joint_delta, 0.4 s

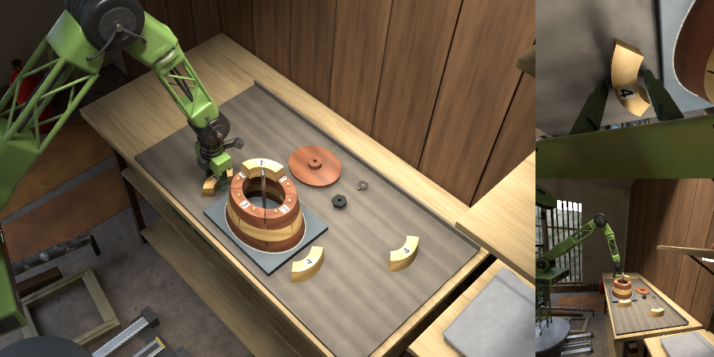R joints -8 46 115 0 19 -6, 775 97 29, 0 0 -100, 23 -97 0, 58. Torso joints 706. Base. Camera 430 -975 1372, 28 58 -77, 89 -45 -2

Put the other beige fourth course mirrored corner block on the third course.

R500500500500499500462
